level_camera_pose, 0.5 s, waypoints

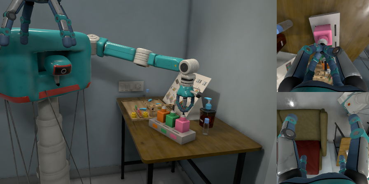R -193 6 410, 0 100 0, 54 0 84, 126, tips 0 -73 123, 72 0 123, 0 72 123, -72 0 123. L 233 320 901, 0 100 8, -32 8 -94, 3, tips 0 6 124, 8 0 123, 0 -11 124, -8 0 124. Base. Camera 1222, 1 26 97, 100 -3 0
R452502352500600500554500584126t500500500i500500500m500500500r500500500 L558580475500600508468508406003t500500500i500500500m500500500r500500500 B500500500

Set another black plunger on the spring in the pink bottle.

L558579475500600508468508406010t500504500i504500500m500496500r496500500
